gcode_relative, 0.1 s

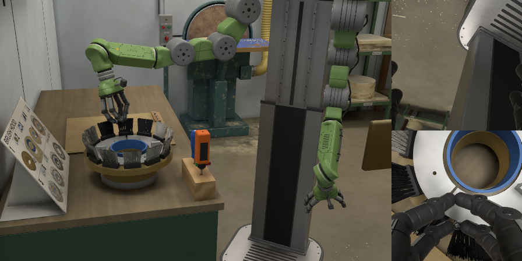R 496 -512 1034, 4 33 -94, 99 -15 -1, 0, tips 18 -8 146, 18 5 146, -18 12 146, -18 -11 146. L 89 215 643, -53 0 -85, 36 -90 -23, 126, tips 18 74 147, 18 -74 147, -18 -74 147, -18 74 147. Base. Camera 1703 363 1577, -84 -39 -37, -43 90 2

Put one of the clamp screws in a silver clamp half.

T1 G91 G1 X8.5 Y2.7 Z-9.6 A0.3 B0.1 C-1.3 S0.0
